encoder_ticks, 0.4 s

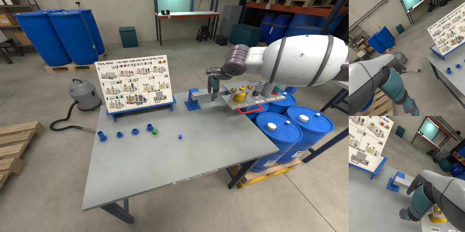R joints 133 66 -112 111 59 -61 66, 752 -364 238, -1 0 -100, 98 -20 -1, 34, tips 21 20 153, 22 94 155, 8 54 93. L joints 60 79 -3 109 76 -86 20, 635 544 434, 1 0 -100, -100 -1 -1, 119, tips 21 14 152, 30 -130 154, 6 -130 154. Torso joints 430. Base. Head -14 44. Camera 219 -20 647, 70 -18 -69, -24 -97 0
3562,2799,770,3309,2720,1348,2803,34,21,20,153,22,94,155,8,54,93,2733,2943,2010,3293,2917,1069,2276,119,21,14,152,30,-130,154,6,-130,154,430,0,0,2048,1888,2548

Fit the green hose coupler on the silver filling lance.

3514,2694,765,3335,2644,1287,3001,33,21,21,153,22,95,155,8,54,93,2736,2942,2010,3292,2918,1068,2276,119,21,13,152,30,-130,154,6,-130,154,428,0,0,2048,1887,2548
